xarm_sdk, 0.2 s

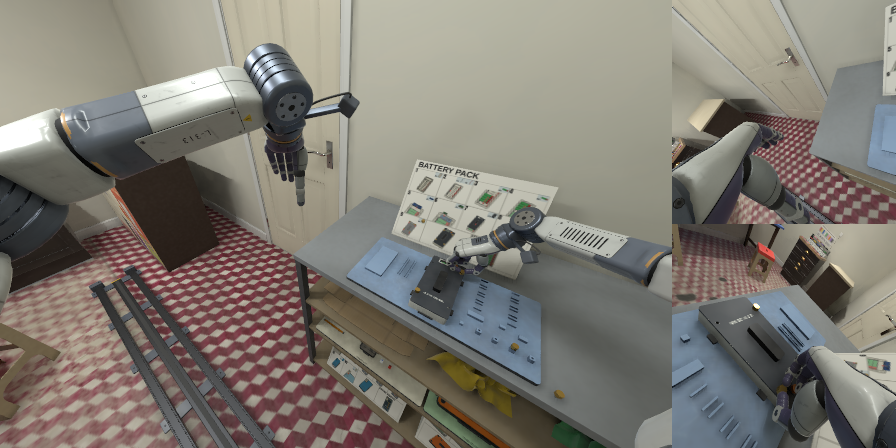R 507 -499 41, -1 0 -100, 57 82 -1, 2, tips 17 34 106, 18 57 108, 7 44 64, -10 41 57, -21 41 52. L 588 -40 341, 0 0 -100, -100 0 0, 96, tips 15 12 123, 21 -106 124, 4 -106 125, -13 -107 122, -28 -104 102. Base. Camera 135 -20 561, 79 -18 -58, -23 -97 0
right.set_servo_cartesian([507.5, -499.2, 41.4, -179.6, -0.1, 145.3])
right.set_gripper_position(18)
right.move_thumb(17.3, 33.6, 106.3)
right.move_index(18.5, 57.3, 107.8)
right.move_middle(6.6, 43.9, 64.1)
right.move_ring(-9.8, 41.4, 57.2)
right.move_little(-21.4, 40.8, 52.1)
left.set_servo_cartesian([588.3, -39.8, 341.2, 180.0, 0.0, -90.0])
left.set_gripper_position(850)
left.move_thumb(15.0, 12.0, 123.1)
left.move_index(21.1, -105.7, 124.2)
left.move_middle(4.0, -106.2, 125.3)
left.move_ring(-12.6, -106.9, 121.5)
left.move_little(-28.2, -104.4, 102.2)
base.move(0.0, 0.0, 0.0)

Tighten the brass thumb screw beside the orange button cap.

right.set_servo_cartesian([506.6, -498.7, 39.9, -179.7, -0.2, 121.8])
right.set_gripper_position(0)
right.move_thumb(18.5, 38.4, 103.4)
right.move_index(19.5, 51.6, 105.4)
right.move_middle(6.6, 44.3, 63.8)
right.move_ring(-9.9, 41.5, 56.9)
right.move_little(-21.0, 40.7, 51.5)
left.set_servo_cartesian([588.9, -39.6, 341.2, 180.0, 0.0, -90.0])
